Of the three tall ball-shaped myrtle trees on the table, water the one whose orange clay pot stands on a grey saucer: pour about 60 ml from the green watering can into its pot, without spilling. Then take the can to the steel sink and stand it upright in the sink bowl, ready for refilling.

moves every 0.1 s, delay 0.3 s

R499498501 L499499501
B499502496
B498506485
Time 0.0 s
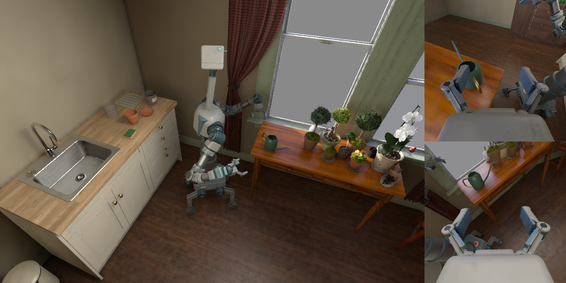C543 R551818517577534554546528416096e462853524 L601815654498532405400499502096e541847722

B496512471
B494517457
B492522445
L498498503 B491526436
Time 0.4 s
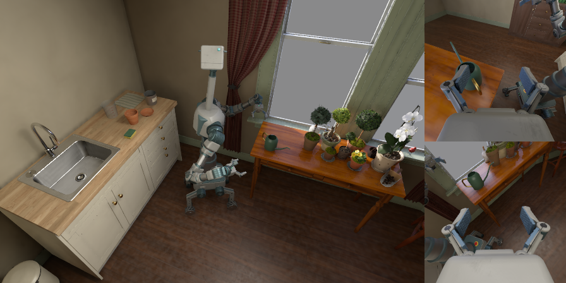C543 R549818517578534552545528415096e460852525 L601815653496532405400498503096e542847722

B490529430
B490529428
B491528428
B491527430
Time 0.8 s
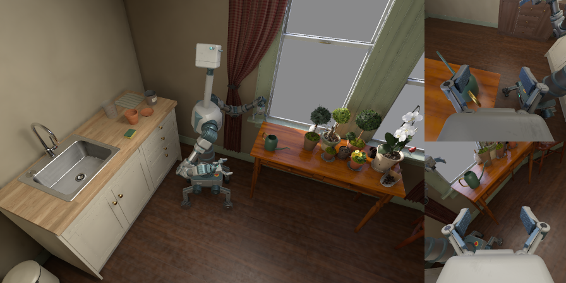C543 R523817518587534537528528408096e441852539 L600815642479532408402498522096e553847721

B492525437
B493521447
B494516459
B496511473
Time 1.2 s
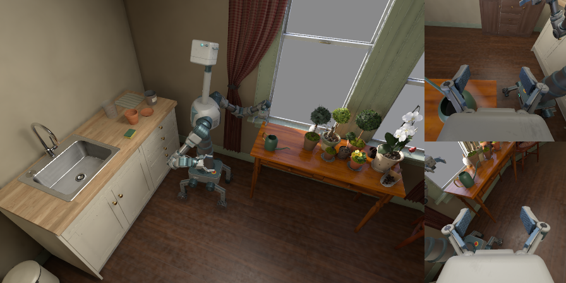C543 R495817524592534518508528404096e419852563 L596815629460532414409498542096e568847716

B498505487
hold
hold
hold
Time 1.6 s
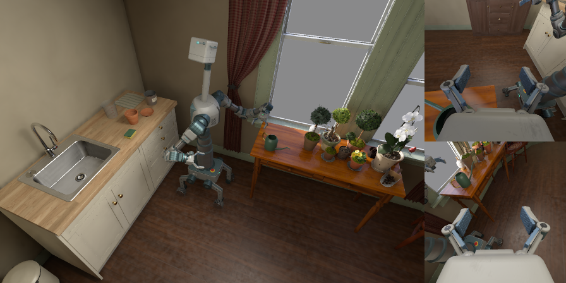C543 R482817531594534507498528404096e408853579 L593815624451532419414499552096e576847712

hold
hold
hold
R500497502 L499498502
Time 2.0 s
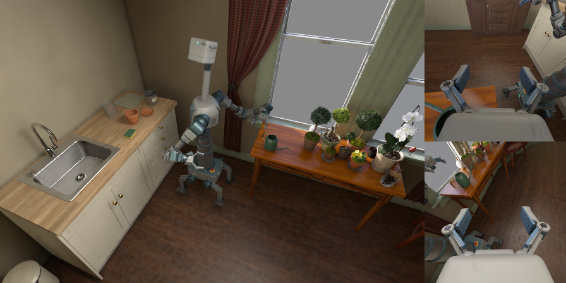C543 R481817530594534508498528404096e408852580 L593815623451532419414499552096e576847712

R499494502e500497499 L499493502e501492504
R499488501e501492499 L499487501e502483508
R499483501e501487498 L499482501e501476508
R499478502e500482498 L499478502e501473507
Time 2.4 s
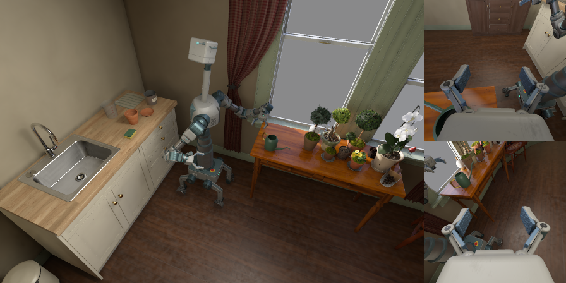C543 R481817530594534508498528404096e408852580 L593815623451532419414498552096e576847712

R499474502e499479496 L499474502500500499500e502470506
R499471501e498478494 L500471501e502469505
R499473501e499479495 L500474501e501471504
R500476501500500499500e500480498 L500476501e500474504
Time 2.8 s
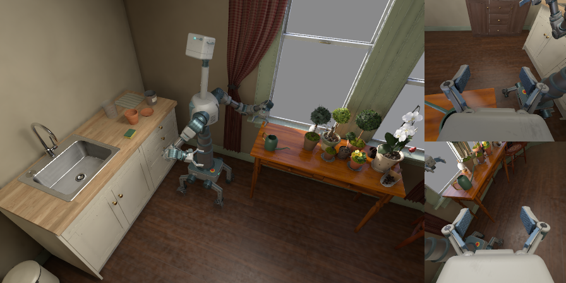C543 R481809530594534508498528404096e408847579 L593807623451532419414499552096e577838715

R500478501e500481499 L499478501e499476503
R499478501e500481498 L499478501e499476503
R499479501e500481498 L499479502e499477503
R500480502e500482499 L500481502e499478502
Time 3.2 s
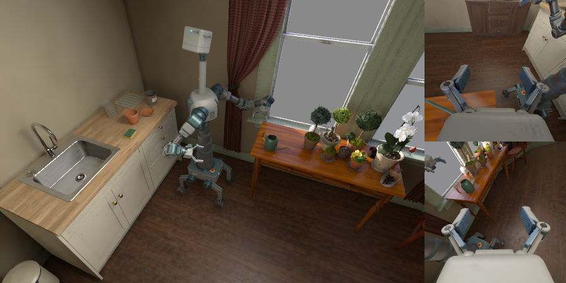C543 R481799530594533508498528404096e407837577 L593796623451533419414499552096e577825717

R500479502e500481498 L500480501e499478502
R499479501e501481499 L500480501e499478502
R499479501e501481499 L499479501e499477502
R499477502e500480498 L499478502e500476502
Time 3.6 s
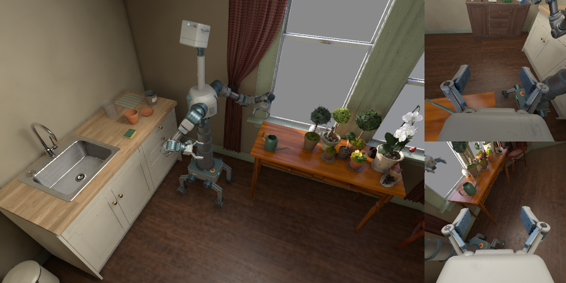C543 R481791530594533508498528404096e407829577 L593789623451533419414499552096e577815718

R500477502e500480498 L499478502e500476502
R500479501e500480498 L500479501500500501500e500477502
R500479501e500481499 L500480501e500478502
R499480501500500501500e501481499 L500480501e500478502
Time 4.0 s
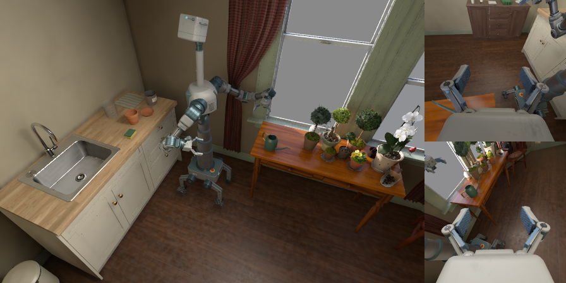C543 R481781530594533508498528404096e407821576 L593779623451533419414499551096e577804719

R499480502e501481500 L499480502e499478503
R499482502e502482502 L499482502e499478503
R500486502e502485504 L499487502e499482503
R500492501 Le500489503
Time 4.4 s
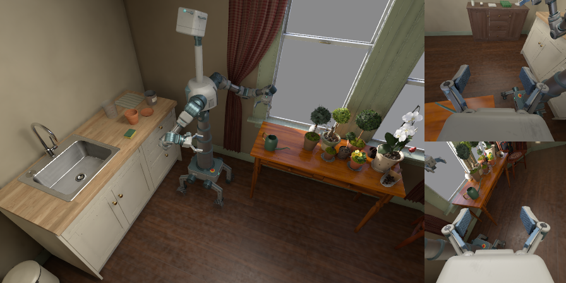C543 R481774530594534508498528404096e407812576 L593771623451532419414498552096e577795720

L500497501
hold
L499497501
hold
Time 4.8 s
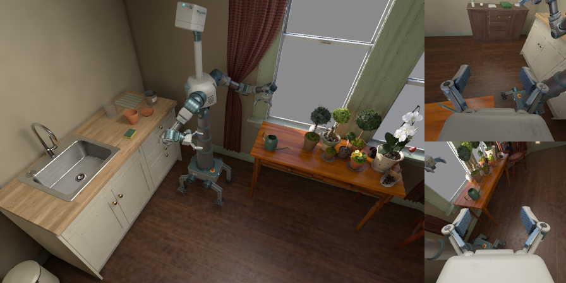C543 R481769530594534508498528404096e408806577 L593767623451533419414498551096e576787722

R499498502
R501499502
R505501502499499500497
R511504502498498501500
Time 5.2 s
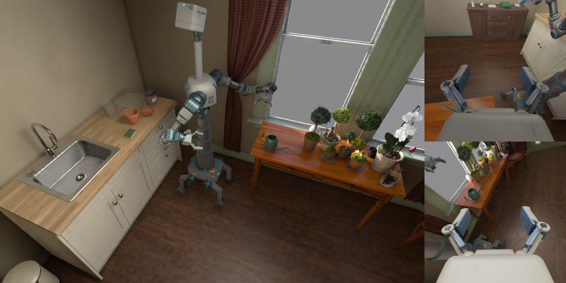C543 R481769530594534508498528404096e408806577 L593766623451532419414498551096e577787722

R518508502498497502496
R526511502497496502500
R532515503497495503497
R538517505496495503500
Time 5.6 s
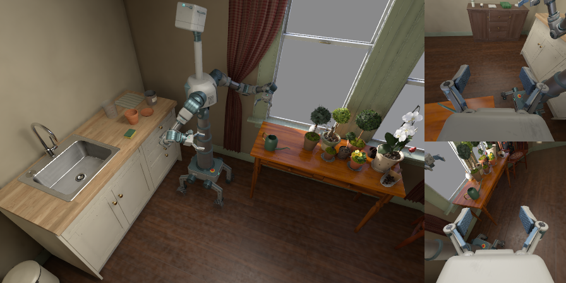C543 R485770530593535509499527404091e409807576 L593766623451532419414498551096e577787722

R542517508496494503500
R545517512496494503497
R545516515496495503495
R545513518496496502500
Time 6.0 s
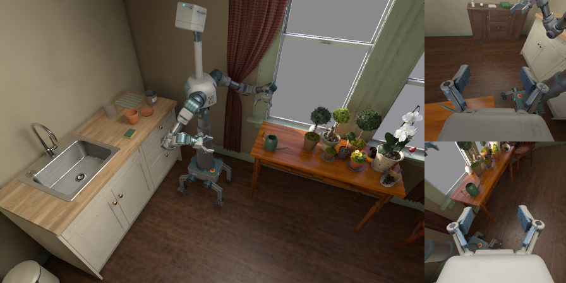C543 R498777531591539514505523403087e412808571 L593766623451533419414498551096e577787722

R545512521497496502500
R545511522498496502500
R544511523497497502496
R543511525497497502500e530504483
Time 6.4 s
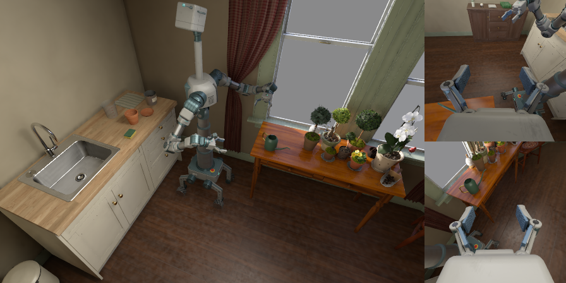C543 R521786537587544520514518403082e419809562 L593766623451533419414498551096e577787722

R540511528497496502500
R536511531498496502500
R533512535498496502496
R529512538497496502500
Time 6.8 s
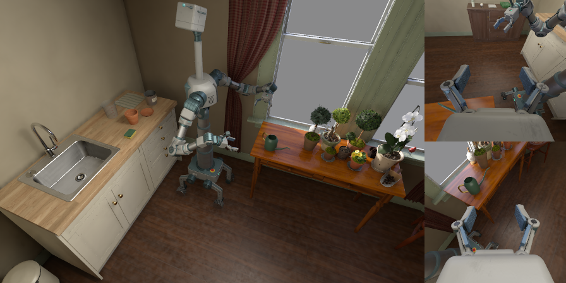C543 R540791547585548524519515403078e430809554 L593766623451533419414498551096e577787722

R525512542497496502500e532512506
R522512545497496502500
R521512547498496502495
R520512547498496502500
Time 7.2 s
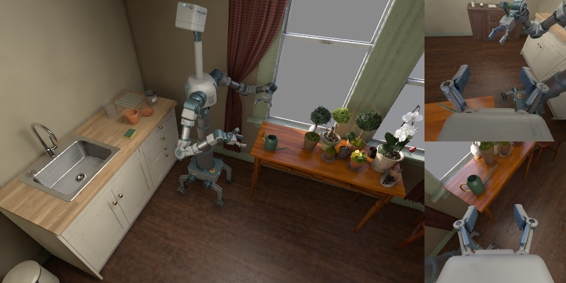C543 R555798562581552527525511404074e442812550 L593766623451533419414498551096e577787722

R520513548498496502500
R519515548497495503497
R517516547497495503494e530510524
R516517546497494503500e527509526
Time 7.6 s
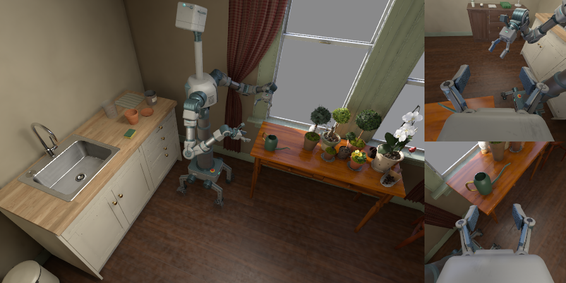C543 R564803581578555530530509405069e455817555 L593766623451532419414498551096e577787722

R515519547496494503496
R516520545496494504500
R517520543496493504497
R521521541496493504500
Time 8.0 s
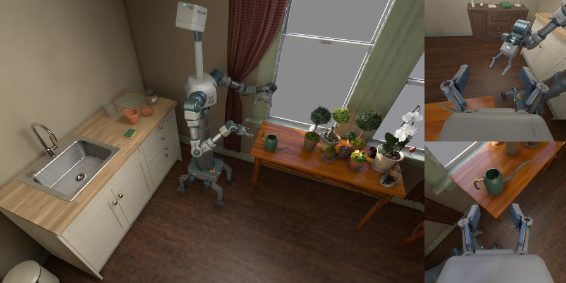C543 R572810599573560533537506407063e468822565 L593766623451532419414498551096e577787722

R524521539497493503497
R527520536497494503500
R529520533497494503496
R529522530497494503500e531493521
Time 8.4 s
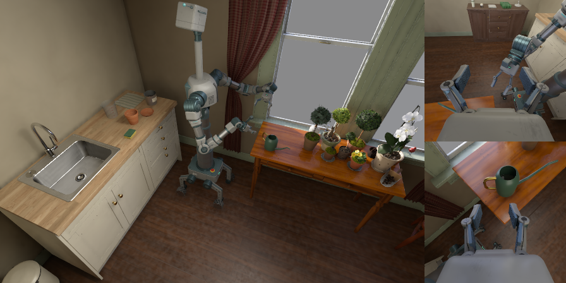C543 R582821620565566536546502411054e479823574 L593766623451532419414498551096e577787722

R528524526497495503497
R523526521498497502500
R518526515499498501500
R513524510
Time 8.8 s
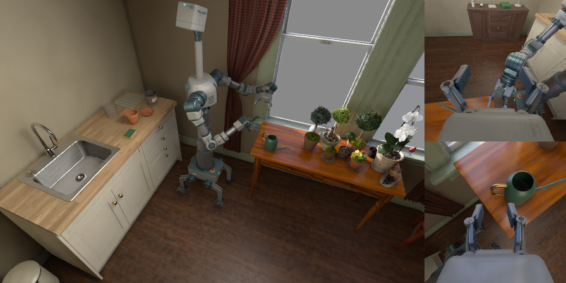C543 R595831634559571538554500416046e493821582 L593766623451532419414498551096e577787722

R508520506500499500497
R504516503
R502511501
R500505500
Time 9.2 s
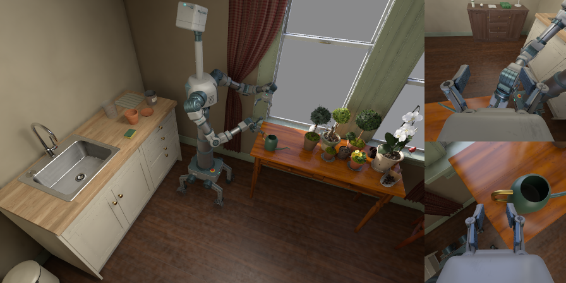C543 R603842640556573539557500418043e500819588 L594766624451532419414498551096e577787722

hold
hold
hold
hold
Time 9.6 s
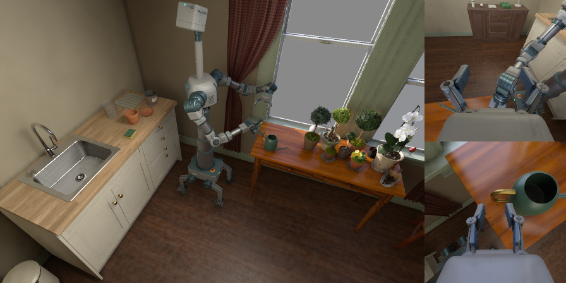C543 R604847641556573539558500418042e500819589 L593766623451532419414498551096e577787722

hold
R498497499
R497497498
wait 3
R500501502
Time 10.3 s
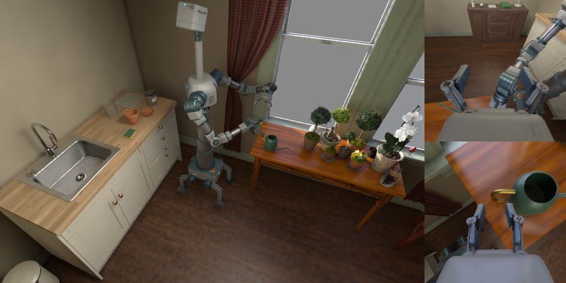C543 R603846641556573539557500418042e500819589 L593766623451532419414498551096e577787722

R502503505
R505508509500499500500
R508512511
R510516513500499500500
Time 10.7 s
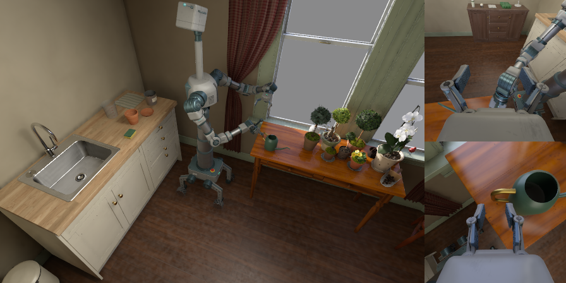C543 R603847642556573539557500418042e500819589 L593766623451532419414498551096e577787722

R512518513
R512517512500499499500
R511515510e517490504
R508510506e516490499
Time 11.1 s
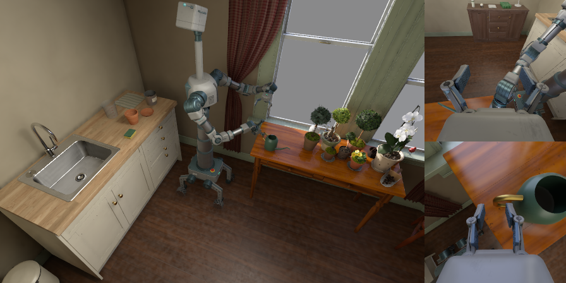C543 R607853646555573540558500419042e504817593 L593766623451532419414498551096e577787722

R504505503e511492499
R501501501e506495500
Re504498500
hold
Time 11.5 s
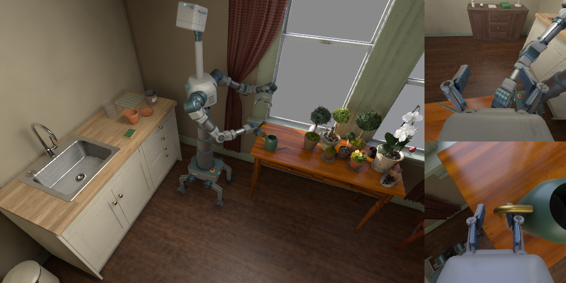C543 R612860650555573540559499419042e510814595 L594766624451532419414498551096e577787722

R499498500501500500460
R499498500500500500460
R498498500500500500460
R498498500500500500467
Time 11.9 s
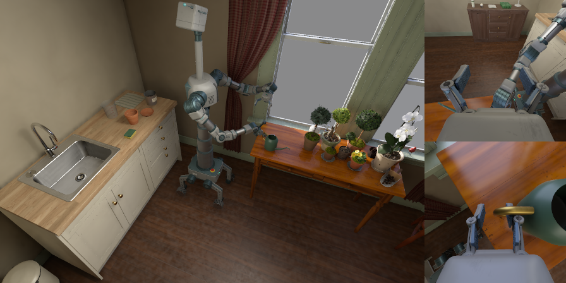C543 R613861651555573540559499419042e511813594 L593766623451532419414498551096e577787722

hold
hold
hold
hold
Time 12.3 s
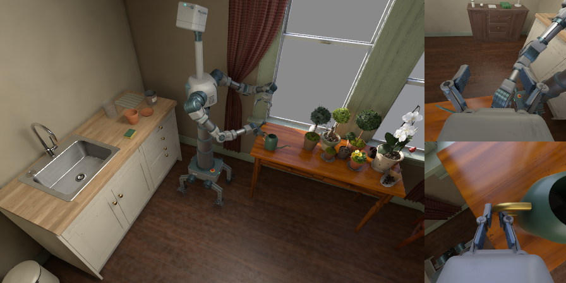C543 R613861651555573541559501419013e511813594 L594766623451532419414498551096e577787722

hold
hold
R499495500
hold
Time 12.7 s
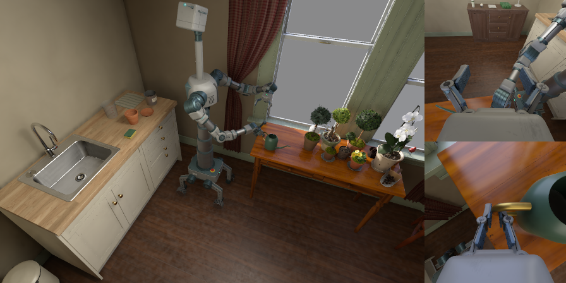C543 R613861651554573541559501419012e511813594 L594766623451532419414498551096e577787722

R499495499
hold
hold
R498495499
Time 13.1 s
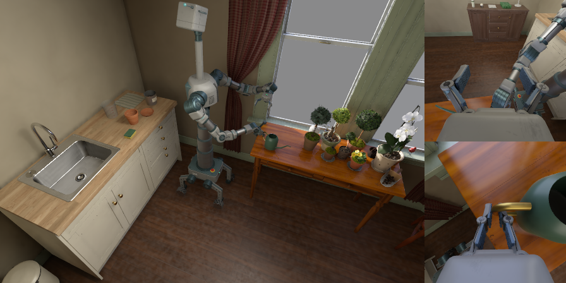C543 R613861651554573541559502419012e511813595 L594766623451532419414498551096e577787722

R498493499
R498489499499500499500
R497486498500500499500
R496481496501500499500
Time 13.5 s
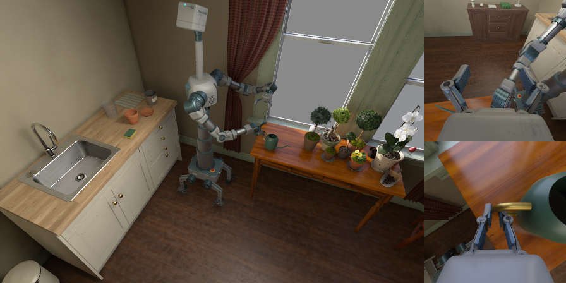C543 R613860651554573541559502419012e511813594 L594766623451532419414498551096e577787722

R494479493501500500500
R491476490502500501500
R488474487502499501500
R485475482502499501500
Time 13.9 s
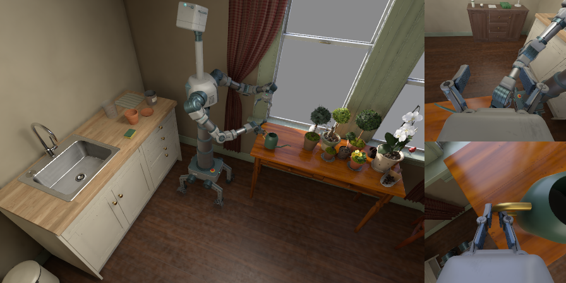C543 R612855650553573543559505419012e510813593 L594766623451532419414498551096e577787722

R482475477502500501500
R478477472502500500500
R475479469501500500500
R472482465500500500500e478506474
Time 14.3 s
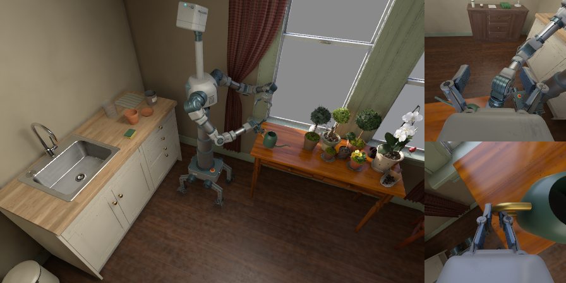C543 R608847645551573546558510419012e508814586 L594766623451532419414498551096e577787722

R470485463
R469488462499500499500
R470488461499501499500
R471489463
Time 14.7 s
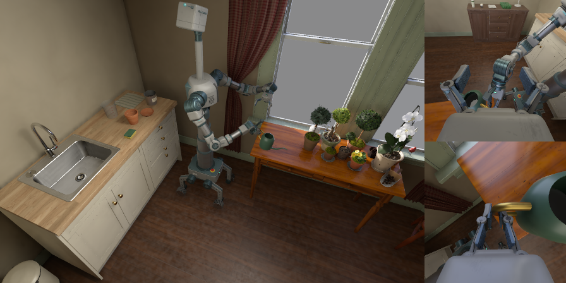C543 R596838630549572548557515419012e499817575 L594766623451532419414498552096e577787722

R472490466
R476491470
R480492475498500498500
R483493479
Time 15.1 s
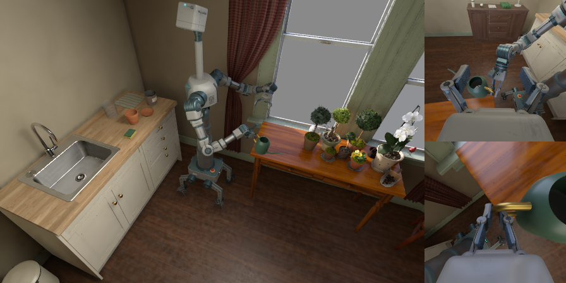C543 R584834615550572548556516419012e487817563 L593766623451532419414498551096e577787722

R486494483
R491495489499500499500
R494496493
R497496496
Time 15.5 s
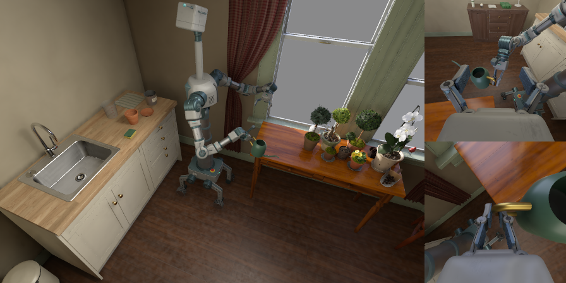C543 R576832604550572548556515418012e477815554 L593766623451532419414498551096e577787722

R498497498497500498500
R499497500
hold
R499496500498500498500
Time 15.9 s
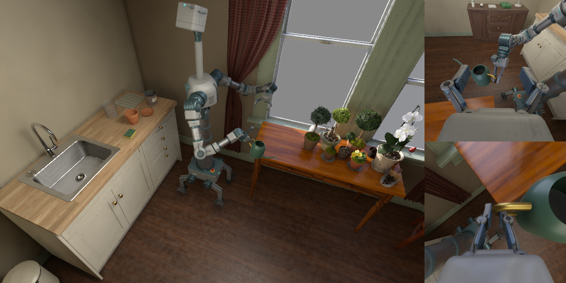C543 R574831602550572548556516418012e474814551 L593766623451532419414498551096e577787722

hold
R498497500 B500499501
R498497500498500498500 B501496502
B502493505
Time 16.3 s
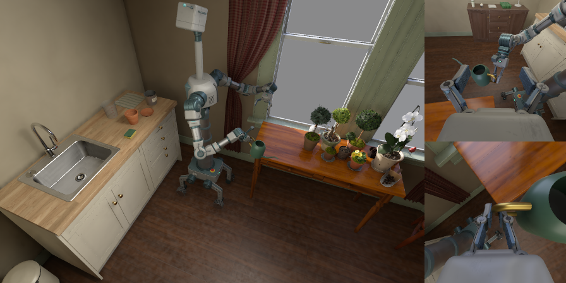C543 R574831602550573547556515418012e474814551 L593766623451532419414498551096e577787722

B503489508
B504485511
B505481514
B505478516
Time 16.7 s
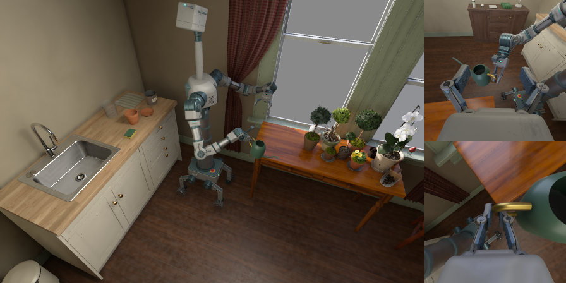C543 R574831601550573547557514419012e475814550 L594766623452532419414498551096e576787721

B506474519
R498497499 B508471521
B509468524
B509465526
